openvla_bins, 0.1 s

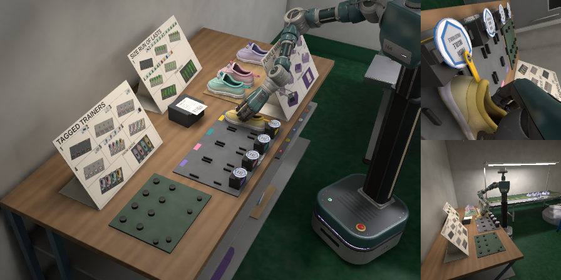R 147 -102 2032, -53 47 70, -42 57 -70, 32, tips 16 21 124, 21 68 125, 4 69 125, -12 68 121, -28 66 109. Base. Camera 2115, 0 -76 -65

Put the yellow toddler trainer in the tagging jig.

128 129 128 128 128 128 46 128 128 128 128 128 128 128 128 128 128 128 128 128 128 128 128 128 128
